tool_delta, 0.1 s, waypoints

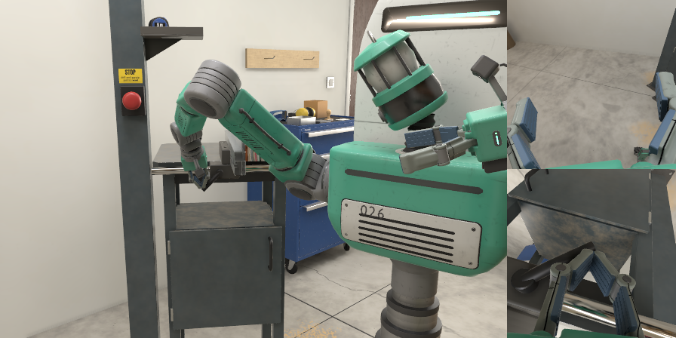R -167 360 1407, 12 86 49, -99 16 -3, 0. L 202 108 600, -89 29 35, 35 -7 93, 116. Base. Camera 1294, 0 22 98, 100 0 0

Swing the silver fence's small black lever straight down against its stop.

R513466532501501500500 L501502501500500500500 B500500500
